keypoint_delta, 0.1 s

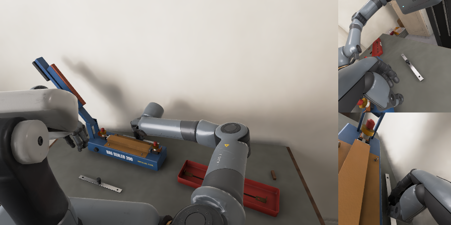R -155 642 775, -3 100 5, -62 -6 78, 9, tips 17 27 123, 24 52 125, 6 53 125, -13 41 66. L -377 558 626, 5 100 -2, -92 5 38, 25, tips 17 -26 124, 25 -68 125, 6 -67 125, -13 -40 66. Camera 673, -1 55 84, 100 2 0

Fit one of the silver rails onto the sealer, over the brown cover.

R500499500494500508506501493t501514497i500497498m500497497r500500497 L500500500t500500500i500500500m500499500r500500500
